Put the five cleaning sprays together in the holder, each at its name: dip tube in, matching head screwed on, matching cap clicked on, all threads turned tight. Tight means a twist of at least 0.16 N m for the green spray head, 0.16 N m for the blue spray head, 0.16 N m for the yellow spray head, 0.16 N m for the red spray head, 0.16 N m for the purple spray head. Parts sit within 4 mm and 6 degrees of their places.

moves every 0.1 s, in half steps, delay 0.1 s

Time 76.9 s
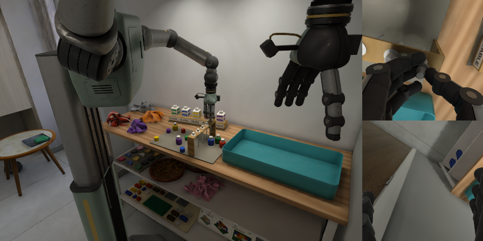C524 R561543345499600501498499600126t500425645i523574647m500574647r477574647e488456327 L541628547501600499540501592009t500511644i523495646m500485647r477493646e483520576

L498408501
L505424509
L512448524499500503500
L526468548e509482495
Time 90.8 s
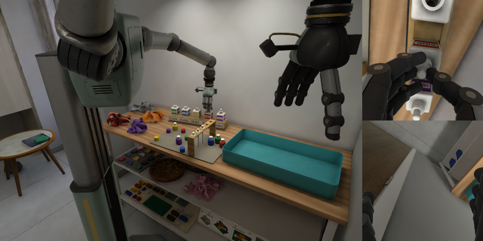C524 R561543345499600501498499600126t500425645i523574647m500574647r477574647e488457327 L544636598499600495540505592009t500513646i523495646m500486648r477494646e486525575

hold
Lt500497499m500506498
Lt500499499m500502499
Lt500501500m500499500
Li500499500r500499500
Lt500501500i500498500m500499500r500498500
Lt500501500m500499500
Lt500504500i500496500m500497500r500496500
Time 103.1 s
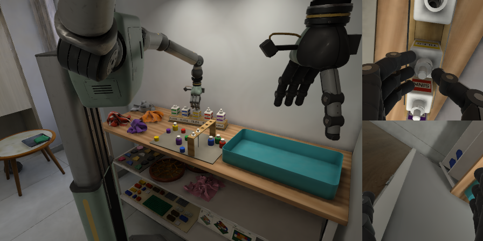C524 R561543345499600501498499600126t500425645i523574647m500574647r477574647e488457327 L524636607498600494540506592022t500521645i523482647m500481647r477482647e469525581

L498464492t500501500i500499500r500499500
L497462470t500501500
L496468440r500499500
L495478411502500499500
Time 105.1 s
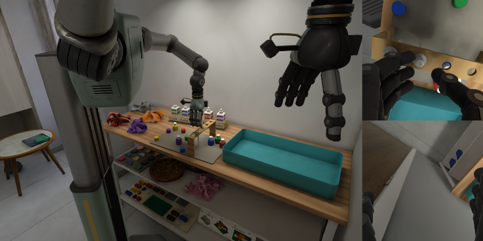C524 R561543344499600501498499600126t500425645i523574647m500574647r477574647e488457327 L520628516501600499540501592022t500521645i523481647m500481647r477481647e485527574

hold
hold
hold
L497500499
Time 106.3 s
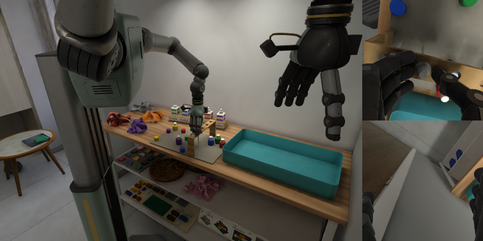C524 R561543344499600501498499600126t500425645i523574647m500574647r477574647e488457327 L520635515501600499540501592022t500521645i523481647m500481647r477481647e487530573

L496500501501500502500t500498500i500502500m500502500r500502500
Lt500495500i500505500m500505500r500505500
L497500499500500500500
L497500499t500495500i500505500m500505500r500505500
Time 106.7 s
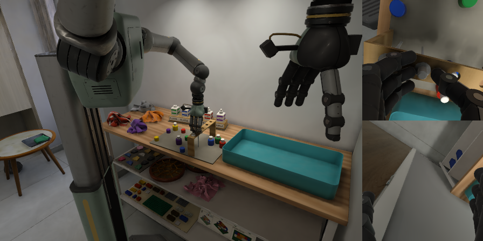C524 R561543344499600501498499600126t500425645i523574647m500574647r477574647e488457327 L520635516500600499540501592016t500519645i523485647m500485647r477485647e487530573

Lt500495500i500505500m500506500r500505500
Lt500495500i500505500r500505500
Lt500495500i500506500m500506500r500505500
Lt500500499i500506500m500507500r500505500
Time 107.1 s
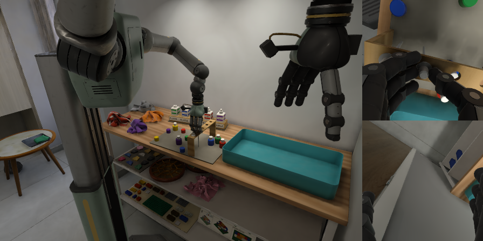C524 R561543344499600501498499600126t500425645i523574647m500574647r477574647e488457327 L520635515500600499540501592010t500516646i523490647m500488647r477490647e487530573

Lt500500499i500506500m500502499r500505500
Lt500496498i500501499m500503498r500501499
Lt500491498i500501499m500504498r500501499
Lt500491498
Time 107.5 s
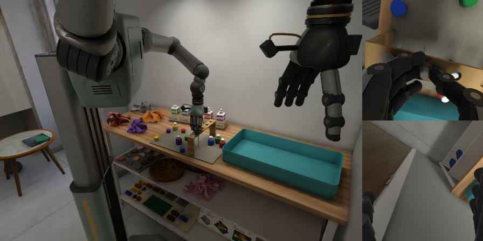C524 R561543344499600501498499600126t500425645i523574647m500574647r477574647e488457327 L520635515500600499540501592010t500516645i523494646m500488647r477493646e487530573

Lm500505499
Lt500494498
Lm500506498
hold
hold
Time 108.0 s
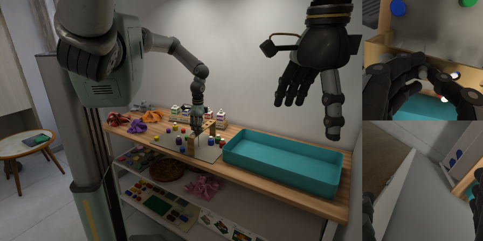C524 R561543344499600501498499600126t500425645i523574647m500574647r477574647e488457327 L520635515500600499540501592009t500514645i523494646m500487647r477493646e487530573

L498484501
L498462501
L498432501
L497408499
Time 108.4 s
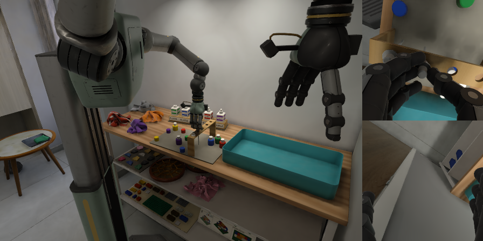C524 R561543344499600501498499600126t500425645i523574647m500574647r477574647e488457327 L520627516500600499540501592009t500514645i523494646m500487648r477493646e485527574

L497402499m500508497e496454508
L499410503e498442507
L496432520e483450512
L492458540e459474517
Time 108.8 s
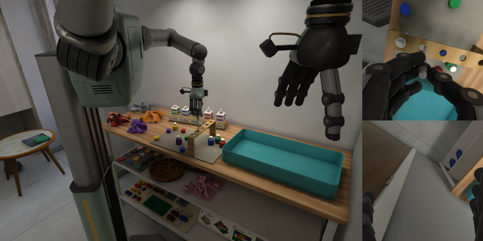C524 R561543344499600501498499600126t500425645i523574647m500574647r477574647e488456327 L520610516501600499540501592009t500514645i523494646m500487648r477493646e484519576

L486478569498500501500e429492529
L484488595
L481494611499500503500
L479496614
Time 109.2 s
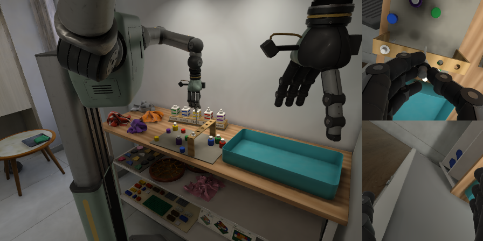C524 R561543345499600501498499600126t500425645i523574647m500574647r477574647e488456327 L517606536500600498540502592009t500514645i523494646m500487648r477493646e463516582

L481498613
L481498611500500500500
L482498609
L481498611500500500500
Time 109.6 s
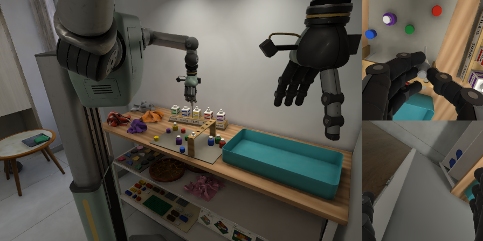C524 R561543345499600501498499600126t500425645i523574647m500574647r477574647e488457327 L513605560499600497540503592009t500514645i523494646m500487648r477493646e447517584

L481498611
L481498611500500500500
L480498609
Re503500503 L481498611501500502500e500484500
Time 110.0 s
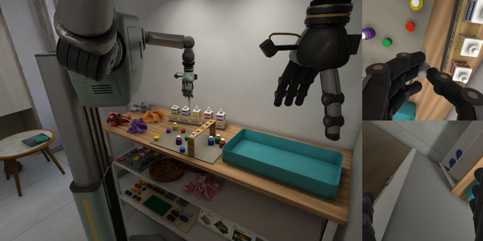C524 R561543345499600501498499600126t500425645i523574647m500574647r477574647e488457327 L510605582499600496540504591009t500514645i523494646m500487648r477493646e441517583

L480498609e510482499
L481498607500500500500
L485498597500500500500
L485498585
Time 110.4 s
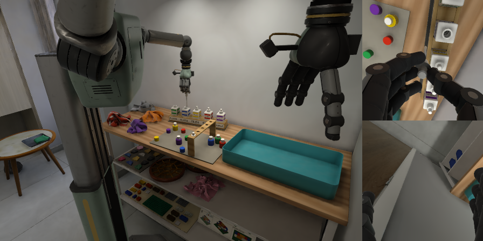C524 R561543345499600501498499600126t500425645i523574647m500574647r477574647e488457327 L506606605499600495540506591009t500514645i523494646m500487648r477493646e441514583

L489502558
L494506533
L495504512
hold
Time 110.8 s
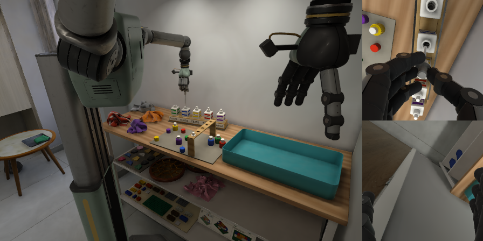C524 R561543345499600501498499600126t500425645i523574647m500574647r477574647e488457327 L505607617498600495540506591009t500514645i523494646m500487648r477493646e446515584

L497498497
hold
hold
L497502499
L497508499497500499500
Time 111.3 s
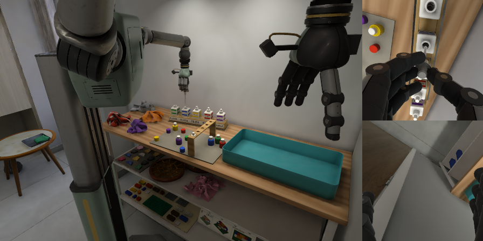C524 R561543345499600501498499600126t500425645i523574647m500574647r477574647e488457327 L505607617498600495540505591009t500514645i523494646m500487648r477493646e446515584

L497510499
L497510499497500499500
L497516499
L497524499
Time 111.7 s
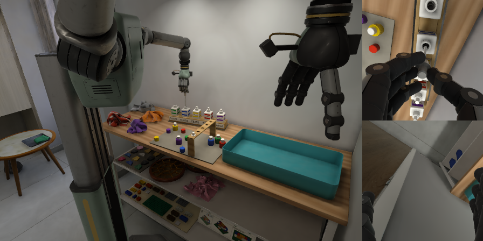C524 R561543345499600501498499600126t500425645i523574647m500574647r477574647e488457327 L505609617499600493540507591009t500514645i523494646m500487648r477493646e447516584

L499538498
L499550496
L497560497
L497562499
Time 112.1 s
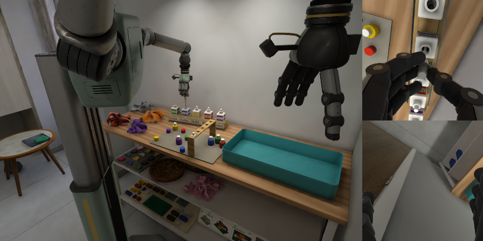C524 R561543345499600501498499600126t500425645i523574647m500574647r477574647e488457327 L505620617499600493540507591009t500514645i523494646m500487648r477493646e451518584

L497558499
L499550496
L499536496
L497526497
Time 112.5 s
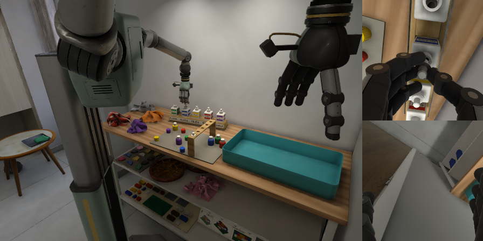C524 R561543345499600501498499600126t500425645i523574647m500574647r477574647e488457327 L505632617499600493540507591009t500514645i523494646m500487648r477493646e455521583

L497516499
L497508499
L497502499
hold
